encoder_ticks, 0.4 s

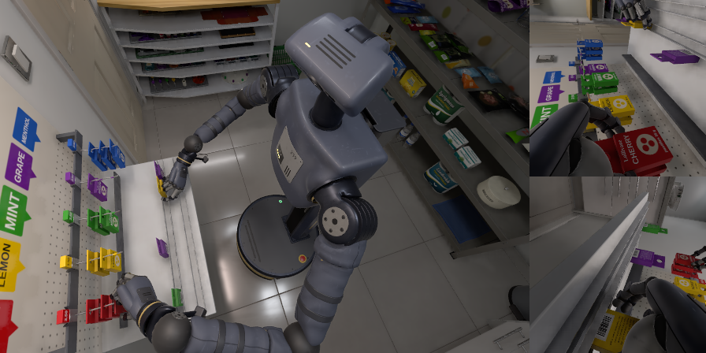R joints 3 42 -30 105 63 -23 -98, 523 -182 33, 85 1 -53, -2 100 -1, 63, tips 15 8 125, 24 85 126, 6 85 126, -10 40 66, -21 40 60. L joints 35 42 -24 103 71 -59 -80, 621 210 233, 76 -2 -65, 1 100 -1, 47, tips 15 -15 124, 24 -77 125, 7 -77 125, -10 -42 56, -22 -42 51. Torso joints 739. Base. Camera 346 311 948, -23 -42 -88, -94 31 9
2080,2527,1712,3239,2769,1792,927,63,15,8,125,24,85,126,6,85,126,-10,40,66,-21,40,60,2444,2528,1780,3217,2859,1379,1137,47,15,-15,124,24,-77,125,7,-77,125,-10,-42,56,-22,-42,51,739,0,0,2048

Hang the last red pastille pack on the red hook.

2085,2528,1709,3235,2775,1792,923,50,15,14,125,24,77,126,6,76,126,-10,40,66,-21,40,59,2441,2527,1780,3214,2859,1381,1134,51,15,-12,124,24,-79,125,7,-80,125,-10,-41,56,-22,-42,51,739,0,0,2048
